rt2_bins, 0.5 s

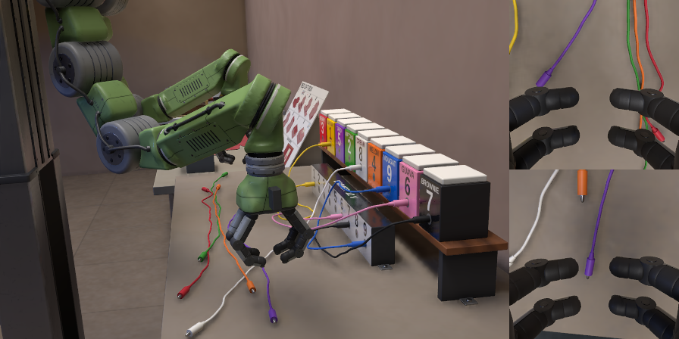R 389 -473 89, 0 1 -100, 99 16 0, 23, tips 18 -19 131, 18 20 130, -18 20 130, -18 -20 131. L 394 134 111, 0 0 -100, -97 23 0, 23, tips 18 19 131, 18 -20 130, -18 -20 131, -18 20 131. Base. Camera 288 -1287 447, 10 97 -24, 99 -12 -5

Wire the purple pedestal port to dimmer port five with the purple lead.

0 127 122 128 128 129 110 208 128 128 128 128 128 128 128 128 128 128 128 128 138 124 125 128 129 102 208 128 128 128 128 128 128 128 128 128 128 128 128 128 128 128
